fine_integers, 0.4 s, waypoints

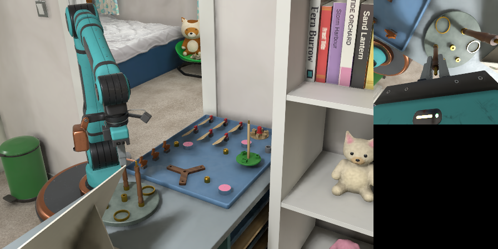R 522 -365 903, 0 0 -100, 73 -68 0, 14. Camera 1265 -1148 1494, -49 76 -42, 85 52 -6
52227,-36500,90310,28812,12498,13,1366

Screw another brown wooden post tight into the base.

52250,-36506,90265,31202,-3640,-23,0
